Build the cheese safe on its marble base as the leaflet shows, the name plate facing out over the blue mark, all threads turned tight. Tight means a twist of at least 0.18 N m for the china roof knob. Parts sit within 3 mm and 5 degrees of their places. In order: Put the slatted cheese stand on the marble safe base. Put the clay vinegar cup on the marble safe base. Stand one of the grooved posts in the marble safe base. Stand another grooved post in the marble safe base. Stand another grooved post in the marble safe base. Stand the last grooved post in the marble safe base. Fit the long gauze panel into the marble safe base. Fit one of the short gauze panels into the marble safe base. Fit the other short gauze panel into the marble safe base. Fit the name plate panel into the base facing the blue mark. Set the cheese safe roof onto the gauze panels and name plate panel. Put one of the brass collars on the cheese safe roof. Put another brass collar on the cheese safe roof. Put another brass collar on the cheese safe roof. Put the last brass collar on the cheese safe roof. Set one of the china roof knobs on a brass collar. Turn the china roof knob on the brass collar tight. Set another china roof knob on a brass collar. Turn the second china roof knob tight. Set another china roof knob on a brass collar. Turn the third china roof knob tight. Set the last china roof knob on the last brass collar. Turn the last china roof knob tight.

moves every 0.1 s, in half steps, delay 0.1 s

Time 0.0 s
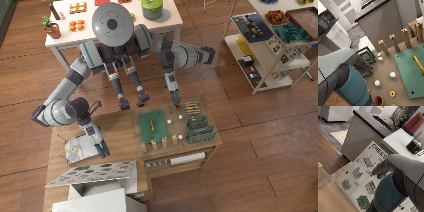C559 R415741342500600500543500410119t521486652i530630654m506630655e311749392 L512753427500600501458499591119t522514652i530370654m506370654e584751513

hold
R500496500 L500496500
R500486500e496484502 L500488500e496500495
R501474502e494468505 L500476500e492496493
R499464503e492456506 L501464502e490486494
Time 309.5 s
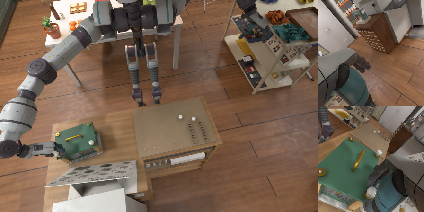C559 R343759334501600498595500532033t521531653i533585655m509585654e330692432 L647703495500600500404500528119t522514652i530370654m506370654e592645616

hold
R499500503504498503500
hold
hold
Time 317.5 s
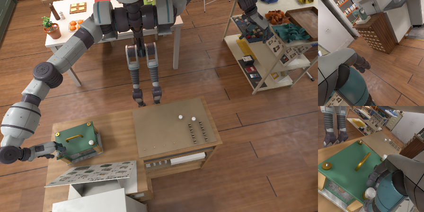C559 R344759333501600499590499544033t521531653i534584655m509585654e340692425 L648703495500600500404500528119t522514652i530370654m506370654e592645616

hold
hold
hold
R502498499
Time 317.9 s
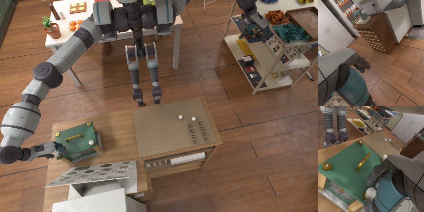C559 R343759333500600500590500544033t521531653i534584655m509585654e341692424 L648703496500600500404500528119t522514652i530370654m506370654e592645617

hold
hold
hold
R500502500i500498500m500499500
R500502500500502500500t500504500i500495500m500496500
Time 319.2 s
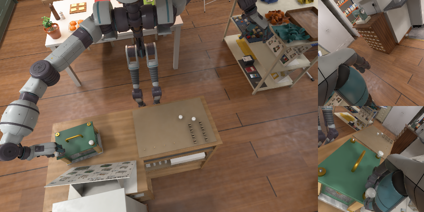C559 R344759333499600501597500525021t521535653i534576655m509576655e333692430 L648703496500600500404500528119t522514652i530370654m506370654e592645617

R498500501496602497500t501514496i498492497m500495497
R498500501496600497500i498491498
R500498500496590497500t502513497m500494498e428480586
R502498499496578497500
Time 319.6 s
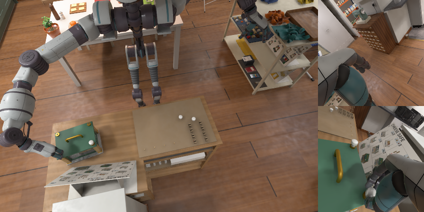C559 R343759333498600502590502457018t521537653i534576655m509576654e312690450 L647703496500600500404500528119t522514652i530370654m506370654e592645617

R502500499496572500500
R500500500496568500500
R500500500497562499500e480476532
R500500500497560499500
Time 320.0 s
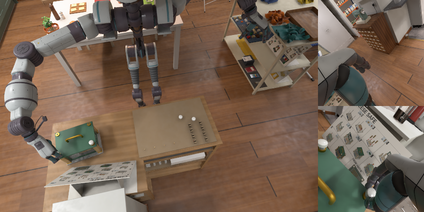C559 R344759333499600501555502416018t520536653i534575655m509576654e304685462 L648703496500600500404500528119t522514652i530370654m506370654e592645616

R502500499498560501500
R502500499498560501500t504514496
R502500499499560503500
R502500499499562503500
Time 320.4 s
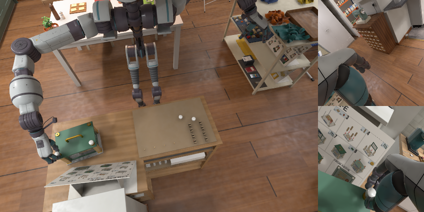C559 R344759333500600501514501401018t520537653i534575655m509576654e302682465 L647703496500600500404500528119t522514652i530370654m506370654e592645617

R501500497499568503500
R501498497499576503500
R501498497501584502500
R501500497501594502500e543498437
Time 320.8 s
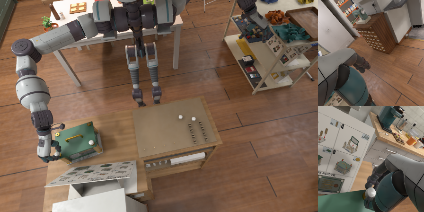C559 R343759333501600501465501406018t521536653i534575655m509575654e304682461 L647703496500600500404500528119t522514652i530370654m506370654e592645617

R501500497502602504500
R503498496502606504500e569500413
R503500496502608504500
R501500497503608505500e586510412
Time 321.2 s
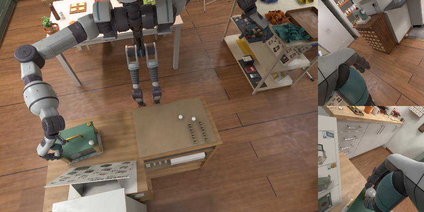C559 R343759333502600501412502453018t521536653i534575655m509575654e314682448 L648703496500600500404500528119t522514652i530370654m506370654e592645616

R500498496504608505500
R500498496504608503500e593518422
R500498496504608503500
R501500497504608503500e595516434
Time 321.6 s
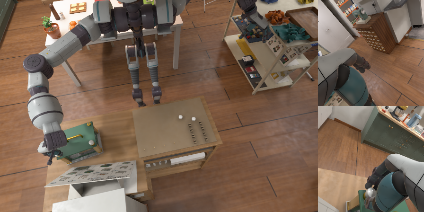C559 R343759333502600500405502530018t520536653i534574655m509575654e331686431 L648703496500600500404500528119t522514652i530370654m506370654e592645616

R501500497503598501500e588496442
R501498497501560502500
hold
hold
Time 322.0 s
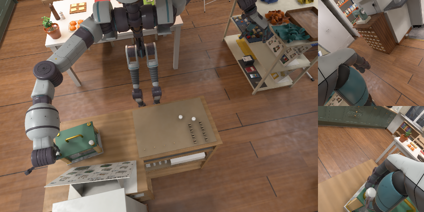C559 R344759333501600500442501582018t520537653i534575655m509576654e346687421 L648703496500600500404500528119t522514652i530370654m506370654e592645616

Rt505513497
Rt502506499i499496499m500497499
R501498497500496500500t499500500i500501500m500501500
R501498497500488500500t500499500
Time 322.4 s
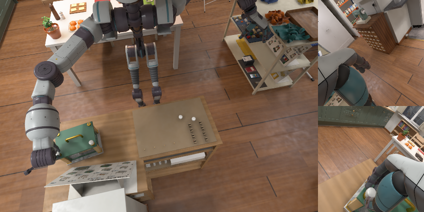C559 R344759333501600500443500582018t520537653i534575655m509576654e346687421 L648703496500600500404500528119t522514652i530370654m506370654e592645617

R499498498500476500500m500501500
R500500500500442500500t500499500i500500499m500501500e457476525
R500500500500410500500t500498500i500501500m500501500
R500498500500394500500t500495500i500506500m500506500e419464557
